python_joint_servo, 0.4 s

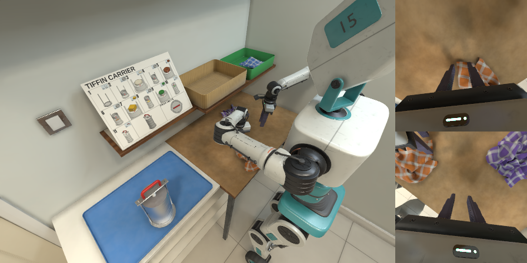R joints 105 61 -123 118 -94 66 20, 404 -273 103, 6 4 -100, 59 -81 0, 38. L joints 81 -4 -107 69 -93 72 38, 447 -67 24, 0 0 -100, -60 -80 0, 40. Torso joints 389. Base. Camera 30 641 900, 54 -49 -69, -70 -71 -5
right.servo_j([1.836, 1.057, -2.141, 2.058, -1.642, 1.147, 0.351])
right.gripper.move(0.038)
left.servo_j([1.410, -0.068, -1.868, 1.200, -1.620, 1.252, 0.657])
left.gripper.move(0.040)
torso.move(0.389)
base.move(0.000, 0.000, 0.000)

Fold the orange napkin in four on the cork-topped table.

right.servo_j([1.837, 1.085, -2.143, 2.049, -1.640, 1.151, 0.332])
left.servo_j([1.380, -0.084, -1.883, 1.162, -1.635, 1.230, 0.647])
